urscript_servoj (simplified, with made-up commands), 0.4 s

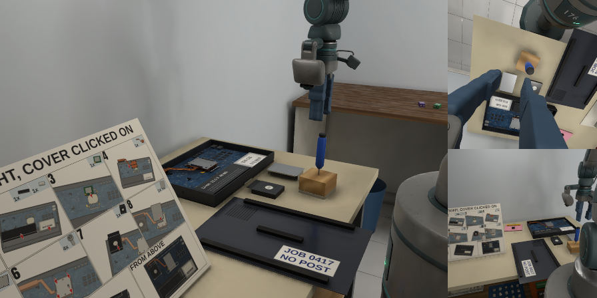R joints 21 8 127 1 44 -23, 396 -134 194, 1 2 -100, -2 100 2, 40. Torso joints 161. Base. Camera 65 802 471, 51 -79 -35, -84 -54 -1
servoj([0.3621, 0.1421, 2.2245, 0.0249, 0.7719, -0.3997])
rq_move(143)
set_torso([0.161])
set_base([0.000, 0.000, 0.0000])

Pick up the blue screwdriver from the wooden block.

servoj([0.3866, 0.0953, 2.2599, 0.0071, 0.7896, -0.4108])
